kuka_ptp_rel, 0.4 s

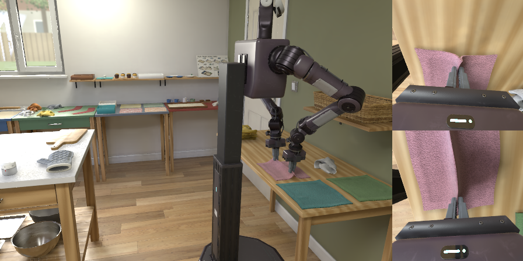R joints 58 24 -125 102 -36 -35 67, 241 -47 41, 2 14 -99, 100 -2 2, 4. L joints 40 48 -102 107 -36 -38 37, 242 136 42, 2 -14 -99, 100 -1 2, 5. Torso joints 932. Base. Camera -590 -1359 676, 21 94 -27, 98 -22 0

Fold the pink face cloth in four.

R: PTP_REL {A1 4.41, A2 2.46, A3 1.68, A4 9.29, A5 -5.97, A6 -4.45, A7 5.86}
R: GRIP(0.0)
L: PTP_REL {A1 2.10, A2 4.45, A3 2.22, A4 9.32, A5 -4.68, A6 -4.18, A7 4.06}
L: GRIP(7.0)
SET_torso({t1 -1.0})
